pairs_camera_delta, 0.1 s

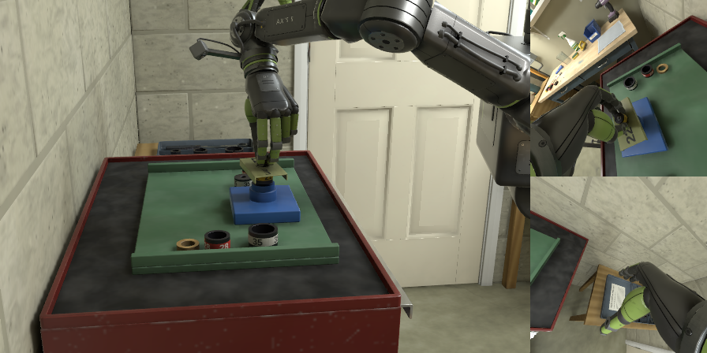R 11 -329 1468, 0 95 32, -99 -5 16, 96, tips 15 -12 123, 21 106 124, 4 106 125, -13 107 122, -28 104 102. L -4 -36 1103, 0 95 32, -31 -30 90, 16, tips 15 -31 124, 23 -62 125, 6 -63 125, -10 -41 65, -21 -39 59. Base. Camera 431, 0 -95 -32

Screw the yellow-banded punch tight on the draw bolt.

R: position x=+0 y=+0 z=+0 | L: position x=+1 y=+0 z=+0 rotation rx=+0.0 ry=+22.7 rz=+7.6 grip=-16 thumb thumb_x=+1 thumb_y=-18 thumb_z=-6 index index_x=-1 index_y=+8 index_z=-2 middle middle_x=+0 middle_y=+8 middle_z=-3 ring ring_x=+0 ring_y=+0 ring_z=-2 little little_x=+1 little_y=+0 little_z=-3 | base forward=+0 left=+0 turn_left=+0.0
